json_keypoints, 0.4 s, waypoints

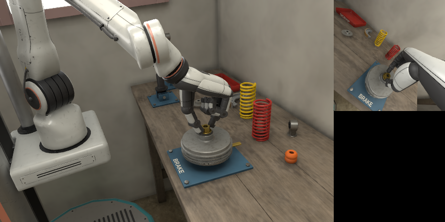R 436 -308 122, 3 2 -100, 100 5 3, 10, tips 15 44 175, 23 88 176, 9 64 88, -14 60 80, -32 60 72. Base. Camera 138 -856 497, 29 84 -46, 92 -38 -11
{"arm": {"points": [432.7, -310.3, 241.9, 421.0, -308.8, 121.5, 451.4, -307.1, 122.5], "thumb": [15.4, 44.2, 175.4], "index": [23.2, 88.0, 176.4], "middle": [8.7, 63.8, 88.4], "ring": [-13.9, 60.3, 79.6], "little": [-31.7, 59.6, 72.1]}, "base": [0.0, 0.0, 0.000]}

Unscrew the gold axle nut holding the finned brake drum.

{"arm": {"points": [431.3, -306.0, 242.5, 421.1, -302.3, 122.0, 449.1, -313.2, 123.1], "thumb": [16.4, 43.4, 175.3], "index": [23.2, 88.1, 176.1], "middle": [8.7, 62.8, 90.4], "ring": [-13.9, 60.3, 80.6], "little": [-30.9, 59.0, 72.6]}}
